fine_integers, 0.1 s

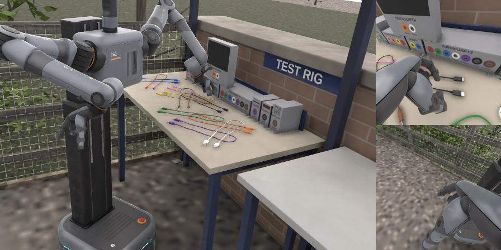R 279 -437 1021, 4 -46 -89, -97 19 -14, 71, tips 17 -13 122, 29 105 124, 6 44 75, -13 40 67. L 305 521 934, 47 2 -88, 27 -96 12, 12, tips 18 -26 107, 26 -65 107, 6 -44 74, -13 -40 66. Base. Camera 1115 -1127 1568, -45 79 -41, 85 52 7
27935,-43739,102054,17552,-22047,5799,7090,1686,-1294,12185,2896,10495,12351,560,4397,7536,-1309,4005,6666,30475,52072,93358,29672,4504,7512,1205,1793,-2596,10667,2565,-6508,10743,560,-4393,7389,-1312,-4026,6606,0,0,0

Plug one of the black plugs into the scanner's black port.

27960,-43724,102062,17550,-22044,5801,7102,1682,-1267,12195,2906,10495,12350,560,4364,7515,-1296,4006,6656,31110,53558,90750,29531,1486,7290,1460,1693,-2396,10767,2565,-6908,10943,560,-4392,7517,-1306,-4079,6676,3,0,-4
